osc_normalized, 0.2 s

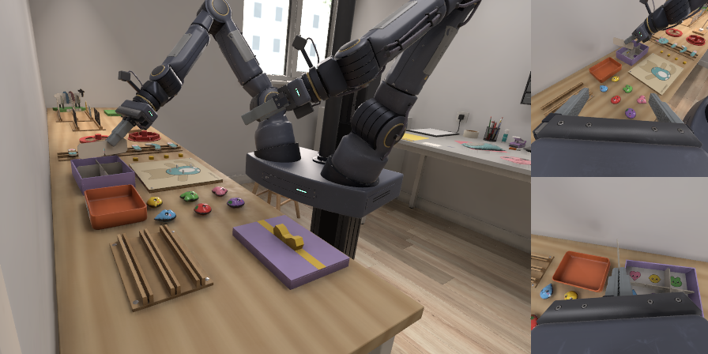R 564 -273 919, 74 6 -67, 8 -100 -1, 1. L 392 76 1022, 45 -72 -53, -87 -49 -6, 110. Base. Camera 869 554 1115, -70 -64 -32, -69 72 7

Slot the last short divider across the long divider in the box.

[-0.057, -0.228, -0.040, -0.002, -0.006, -0.213, 1.00, 0.000, 0.000, 0.000, 0.000, 0.000, 0.000, -1.00, 0.000, 0.000, 0.000]
